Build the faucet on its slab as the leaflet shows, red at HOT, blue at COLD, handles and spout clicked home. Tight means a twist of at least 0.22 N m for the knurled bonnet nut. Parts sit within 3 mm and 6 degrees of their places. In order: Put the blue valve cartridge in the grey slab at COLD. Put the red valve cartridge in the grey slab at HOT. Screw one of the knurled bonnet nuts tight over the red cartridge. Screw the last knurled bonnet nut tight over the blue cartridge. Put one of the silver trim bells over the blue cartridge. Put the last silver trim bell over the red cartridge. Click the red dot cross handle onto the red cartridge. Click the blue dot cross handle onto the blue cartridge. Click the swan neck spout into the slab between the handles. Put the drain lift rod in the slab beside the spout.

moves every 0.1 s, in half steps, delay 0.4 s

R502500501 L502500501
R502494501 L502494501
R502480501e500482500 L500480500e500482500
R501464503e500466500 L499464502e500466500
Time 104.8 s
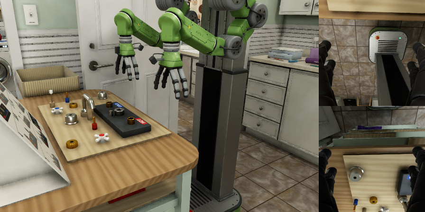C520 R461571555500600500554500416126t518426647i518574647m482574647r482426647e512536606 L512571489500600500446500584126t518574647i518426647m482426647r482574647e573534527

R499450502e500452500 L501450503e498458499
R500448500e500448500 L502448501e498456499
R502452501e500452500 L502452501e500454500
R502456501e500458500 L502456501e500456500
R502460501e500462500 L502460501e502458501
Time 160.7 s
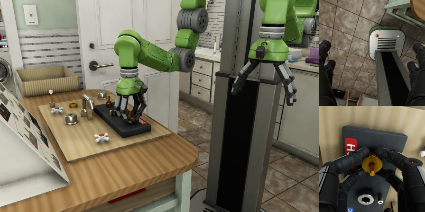C520 R477588460500600500419500441007t519489645i518513645m482512645r482488645e523547518 L573553421500600500420500560126t518574647i518426647m482426647r482574647e618516478

Rt499508497i501486494m501488495r501515494
Ri501486494m501488495r501515494
Ri501485494m501488495r501516493
Rt499505498i501492497m501494498r501508497
Rt500500499i500499500m500499500r500501500
R502498501499496502500t500499500i500501500m500501500r500499500
R502498501500488500500t500499500i500501500m500501500r500499500
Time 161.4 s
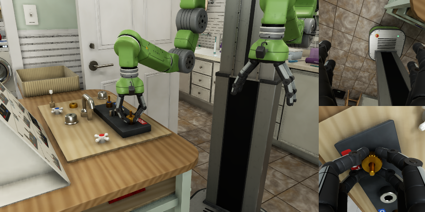C520 R477588460500600500402500478009t519488646i518513646m482513646r482487646e523547518 L573553421500600500420500560126t518574647i518426647m482426647r482574647e618516478

R502498501500460500500t500498499i500501499m500502499r500499499
R500498500500420500500i500502499m500503499r500498499
R502498501500392500500t499493500i500506500m500507500r500494500
R502498501500382500500t499492501i500507500m500508500r500494500
R501500503500380500500t499493502i500504501m500505501
R501500503498380499500t500497501r500498500
R501500503500380500500t500500501m500500501
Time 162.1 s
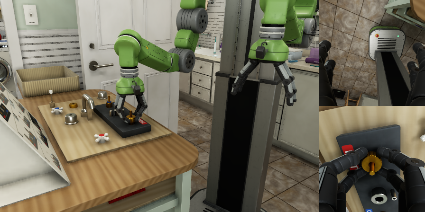C520 R477588460500600500419500441015t520485645i518517646m482516646r482483646e523547518 L573553421500600500420500560126t518574647i518426647m482426647r482574647e617516478

R501498503500380500500t500501500m500499500
R501498503500382500500
R502498501500382500500
R502500501500380500500
R501498503500380500500
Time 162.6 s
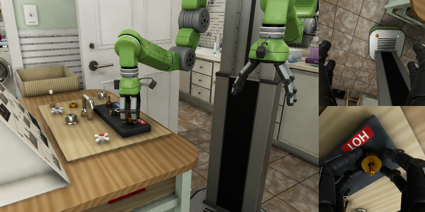C520 R477588460500600500515500401028t519478647i518522647m482522647r482478646e523545518 L573553421500600500420500560126t518574647i518426647m482426647r482574647e617516478

R501500503500380500500
R501498503498382499500
R501498503498382499500
R502498501499380502500
R502500501499380502500
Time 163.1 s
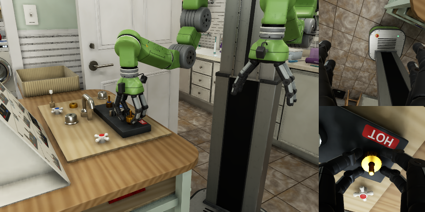C520 R477588460500600500595500468027t519478647i518522647m482522646r482478646e524542519 L573553421500600500420500560126t518574647i518426647m482426647r482574647e617516478

R501498503500380500500
R501498503500380500500
R502498501500380500500
R502498501498382499500
R501498503498382499500
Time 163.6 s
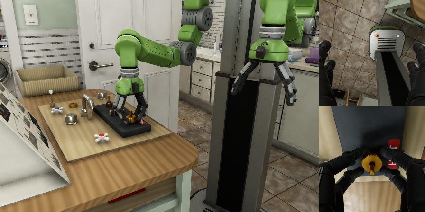C520 R477588460500600500573500569027t519478647i518522647m482522646r482478646e524539519 L573553421500600500420500560126t518574647i518426647m482426647r482574647e617516478

R501500503499380502500
R501500503499380502500
R500498500500380500500
R499498502500380500500
R502498501498408499500
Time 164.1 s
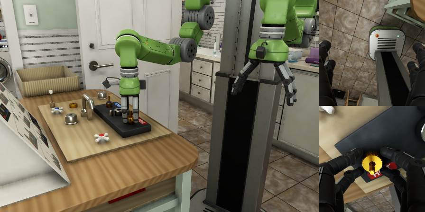C520 R477588460500600500472500596027t519478647i518522647m482522646r482478646e524535520 L573553421500600500420500560126t518574647i518426647m482426647r482574647e617516478

R502498501498454499500
hold
R501500503
R501500503
hold
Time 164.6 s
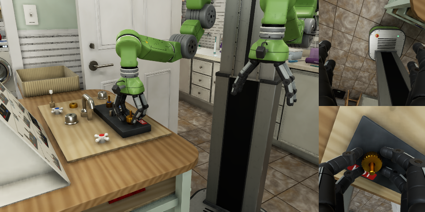C520 R477588460500600500406500533027t519478647i518522647m482522646r482478646e525532520 L573553421500600500420500560126t518574647i518426647m482426647r482574647e617516478

Rt500503500i500497500m500498500r500502500e499484497
R502498501500506500500t500505500i500495500m500492500r500508500
R502498501500514500500t500505500i500495500m500490500r500510500
R501500503500532500500t500505500i500495500m500495500r500504500
R501500503500552500500t500505500i500495500m500500499r500501500
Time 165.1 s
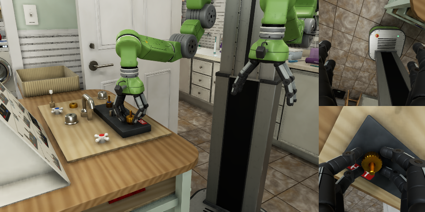C520 R477588460500600500405500531026t519479647i518521647m482521646r482478646e525532520 L573553421500600500420500560126t518574647i518426647m482426647r482574647e617516478

R502500501500580500500t500501500i500498500m500497499r500502500
R502500501500602500500t500506497i500492497m500488496r500510497
R501502503500612500500t500510495i500486493m500482493r500516494
R501504503500616500500t500513494i500481491m500479491r500519491
R502504501500616500500t500513494i500481491m500479490r500520490
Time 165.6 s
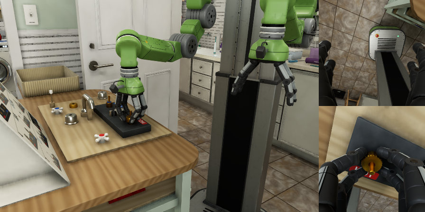C520 R477588460500600500424500565014t519485647i518515647m482517647r482485646e525533520 L573553421500600500420500560126t518574647i518426647m482426647r482574647e617516478

R502502501502616501500i500481491m500479490r500521490
R502502501502616501500
R502502501500616500500t499511495i500481491
R500502500500616500500t499512494i500480491m500479490
R500502500500616500500
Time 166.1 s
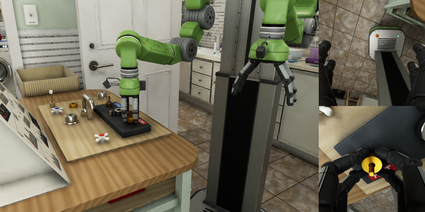C520 R477589460500600500518500598008t519489645i518512645m482512645r482488645e524537520 L573553421500600500420500560126t518574647i518426647m482426647r482574647e617516478

R502502501500616500500
R502502501500616500500
R500502500500616500500
R500502500500616500500
R502502501501616498500
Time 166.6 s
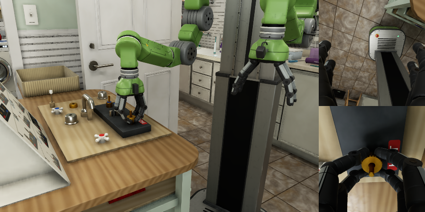C520 R477589460500600500590500543007t519489645i518512645m482512645r482488645e524540519 L573553421500600500420500560126t518574647i518426647m482426647r482574647e617516478

R502502501501616498500
R501502503500616500500
R501502503500616500500
R502502501500616500500
R502502501501612498500
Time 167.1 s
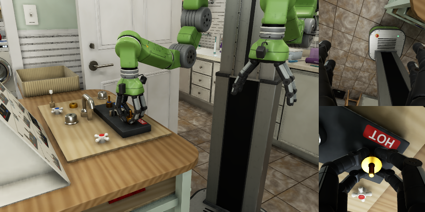C520 R477589460500600500575500434007t519489645i518511645m482511645r482488645e524543519 L573553421500600500420500560126t518574647i518426647m482426647r482574647e617516478

R501498503500476500500t499513494i500483492
hold
hold
Ri500480490
hold
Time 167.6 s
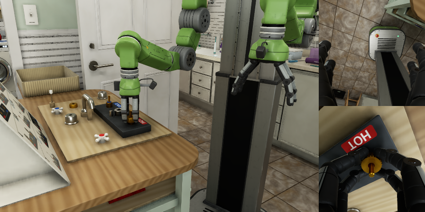C520 R477589460500600500518500402006t520489645i518511645m482511645r482488645e524545519 L573553421500600500420500560126t518574647i518426647m482426647r482574647e617516478

R503500503500502500500
R501500503500514500500
R501502503500528500500
R501502503500534500500
R501502503500532500500
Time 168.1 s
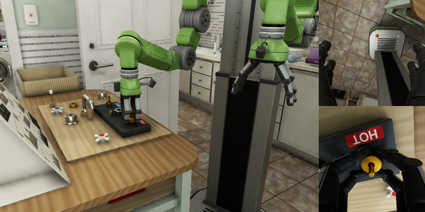C520 R477589460500600500531500405006t521491644i518512645m482508645r482488645e524544519 L573553421500600500420500560126t518574647i518426647m482426647r482574647e618516478

R501502503501520498500
Ri500482492
R501502503500504500500
hold
hold
